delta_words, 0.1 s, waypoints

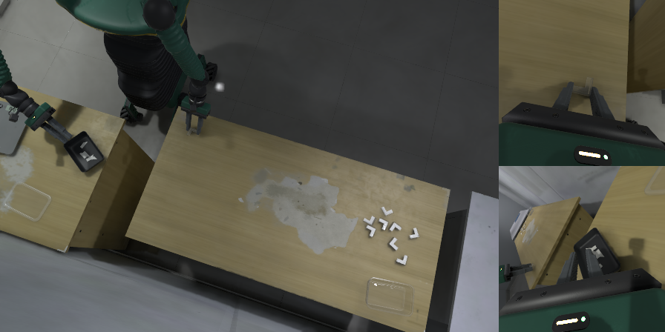R -722 1322 465, 64 55 -54, -77 49 -41, 20. L -228 1407 537, -19 87 -46, -93 -1 36, 37. Base. Camera 2178, 1 97 26, 100 -1 0

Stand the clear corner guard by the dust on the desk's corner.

R right 0 tipaway 0 L down 6 tipaway 0 open 13 B500500500
